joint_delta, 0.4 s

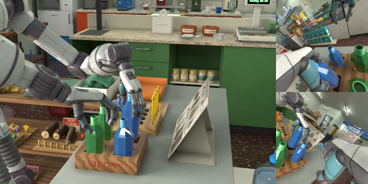R joints 41 105 -64 129 2 -9 83, 481 -446 255, 30 10 -95, 89 32 32, 49, tips 22 23 153, 30 93 154, 6 93 154. L joints 55 16 -56 103 45 -75 5, 599 -166 193, 0 -1 -100, -50 86 -1, 66, tips 22 -15 153, 34 -101 154, 9 -101 154. Torso joints 553. Camera 538 -1571 743, 6 95 -32, 100 -6 1

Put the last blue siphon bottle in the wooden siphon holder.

R501500498500499500501501t500500500i500500500m500500500 L496501492498486504499485t502469495i499516498m499516497
